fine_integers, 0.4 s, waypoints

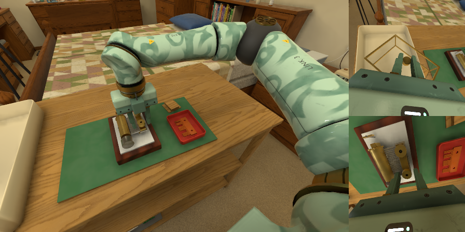R 521 -108 891, 0 0 -100, -10 -99 0, 35. L 608 325 994, 74 -36 -57, -44 -90 0, 21. Base. Head -31 45. Camera 205 -42 1224, 60 -37 -71, -52 -86 0
52068,-10822,89113,31366,-1608,-52,3539,60812,32452,99350,25438,-5939,13287,2092,0,0,0,-5433,7869

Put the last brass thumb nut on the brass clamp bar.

52084,-10798,89170,28794,12436,-52,3538,60785,32452,99416,25431,-5939,13301,11,15,-8,3,-5427,7868
